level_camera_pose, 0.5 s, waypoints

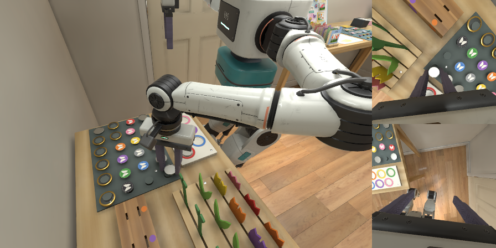R -70 255 836, 0 100 0, -14 0 99, 128. L -37 457 317, 0 100 0, -97 0 24, 36. Base. Camera 1285, 1 67 75, 100 -2 0
R482564459500600500486500599128 L491614329500600500403500524036 B500500500

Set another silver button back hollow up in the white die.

L491611330500600500403500524031
